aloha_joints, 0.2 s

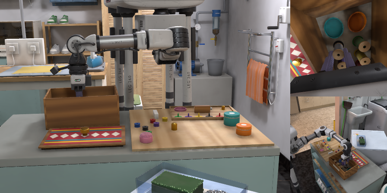R joints 6 104 92 91 76 88 0, 574 -436 65, 0 -1 -100, -99 13 0, 29. Torso joints 560. Base. Camera 1835 -526 390, -94 25 -23, 26 97 -2
[0.108, 1.816, 1.599, 1.590, 1.325, 1.531, 0.008, 0.26, 0.560, 0.000, 0.000, 0.000]

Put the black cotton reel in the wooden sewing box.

[0.108, 1.803, 1.611, 1.596, 1.339, 1.517, 0.003, 0.00, 0.560, 0.000, 0.000, 0.000]
